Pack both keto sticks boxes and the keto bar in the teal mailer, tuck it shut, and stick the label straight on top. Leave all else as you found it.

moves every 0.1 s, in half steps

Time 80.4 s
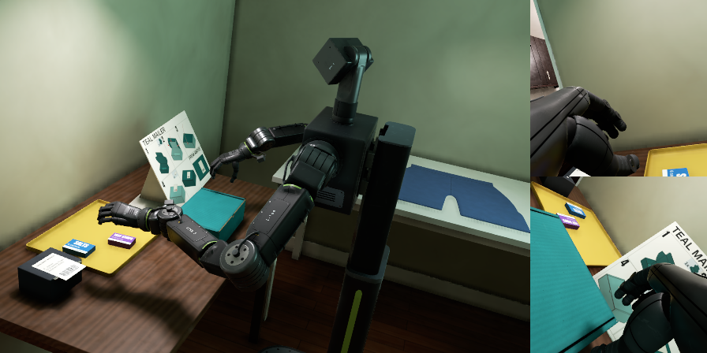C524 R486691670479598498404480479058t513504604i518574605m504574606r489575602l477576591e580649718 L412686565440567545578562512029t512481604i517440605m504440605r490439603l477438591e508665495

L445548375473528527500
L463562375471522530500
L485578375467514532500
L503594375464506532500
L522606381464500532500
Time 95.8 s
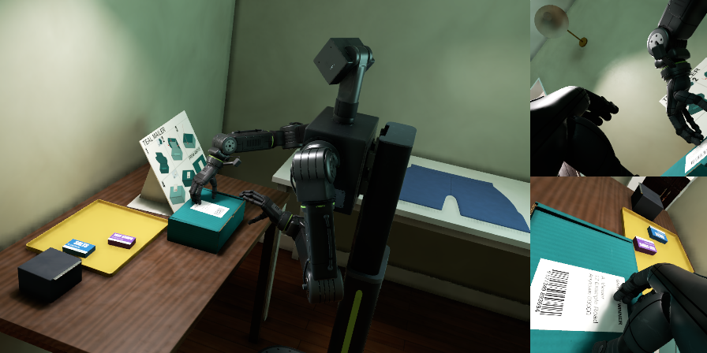C524 R475703649513599497427508432054t513508605i518571605m505578605r490572602l477572592e548657706 L509691616410537524534593484081t512510603i518411604m503410605r490410602l477414587e562694526

R570510505m497498501e549490529
R580510490m499492501
R587512480m500490501
R588510476m501490501
R587510473m501492501
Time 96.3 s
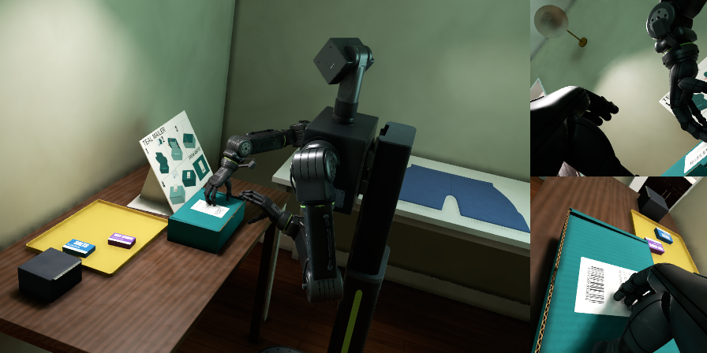C524 R487704649511599498426507433053t513508605i518571605m501576605r490571602l477572592e558655712 L509691617410537524534593483081t512510603i518411604m503410605r490410602l476412586e562694526

R583510475m501493501
R562508480m501494501
Rm501496501
Rm502498501
Rm502500501
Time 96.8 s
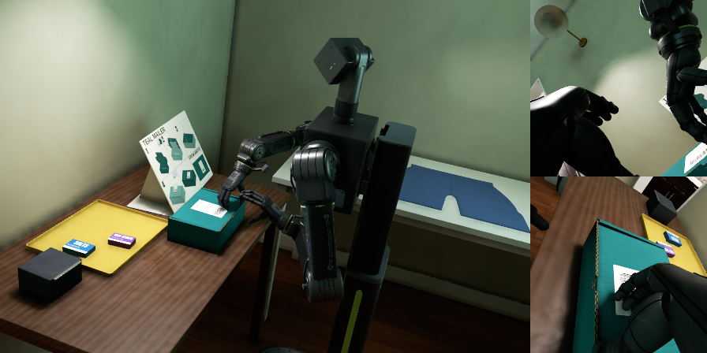C524 R499704645512599498426508433049t513508605i518571605m502567605r490571602l477572592e564655713 L509691617410537524534593483081t512510603i518411604m503410605r490410602l476412586e562694526

hold
Rm502502502
Rm501503502
Rm501504502
L501500498
Rm501505502 L503500497
Rm501506502
hold
Rm501507501 L501500498
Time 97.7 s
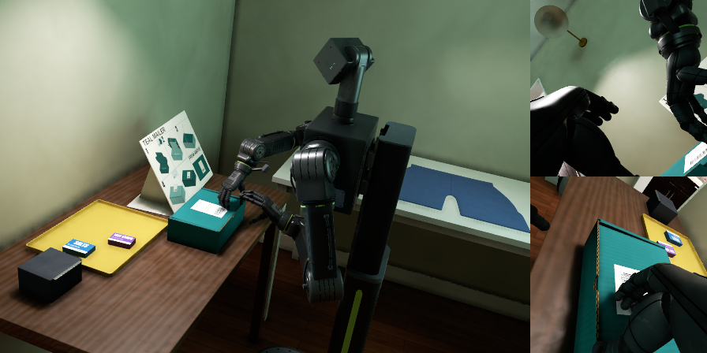C524 R499704645513599498426508433049t513508605i518571605m504568605r490571602l477572592e564655713 L510691617410537524534593483081t512510603i518411604m503410605r490410602l476412586e562694526

Rm501508501
hold
Rm500509502
R507486501t500495500i500505500m500515501r500505500l500505499
R512454511t500489500i500511500m501522500r500511500l500510497
R520422528t500485500i500513500m501528498r500513500l500512495
R532402552t500486499i500513499m500513499r500512500
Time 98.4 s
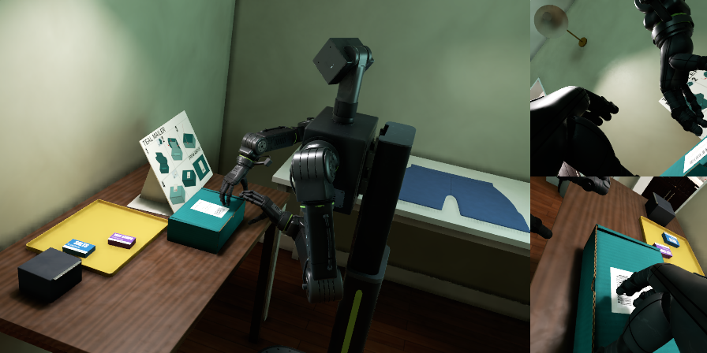C524 R501699647514599498426509433075t513498605i518581606m504590605r490581602l477581589e565652715 L509691617410537524534592483081t512510603i518411604m503410605r490410602l476412586e562694526

R544396571m499501500l500507497
R552398580m499495501r500505500
R547414571m499495501r500503500
R531444546m500498500
hold
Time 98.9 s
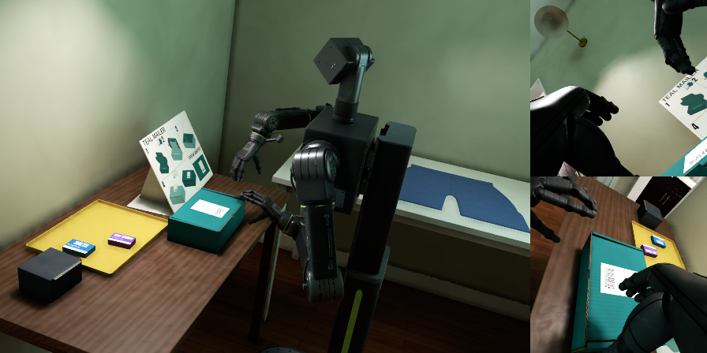C524 R509681661513599498426509433081t513490603i518589604m503590605r490590602l477588586e578638721 L510691617410537524534593483081t512510603i518411604m503410605r490410602l476412586e562694526

hold
hold
hold
hold
hold
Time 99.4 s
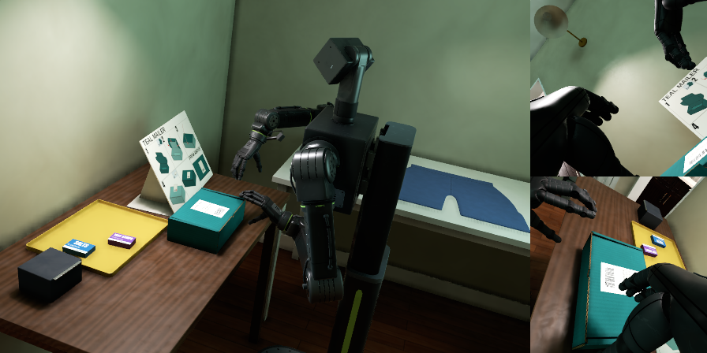C524 R509680661514599498426509433081t513490603i518589604m504590605r490590602l477588586e580637722 L510691617410537524534593483081t512510603i518411604m503410605r490410602l476412586e562694526

hold
hold
hold
hold
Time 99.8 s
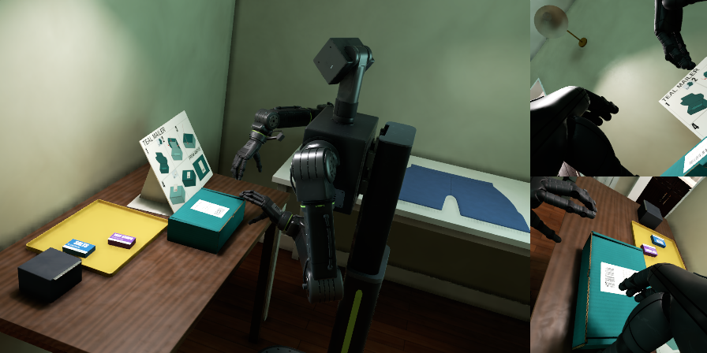C524 R509680661514599498426509433081t513490603i518589604m504590605r490590602l477588586e580637722 L510691617410537524534593483081t512510603i518411604m503410605r490410602l476412586e562694526

hold
hold
hold
hold
hold
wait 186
done
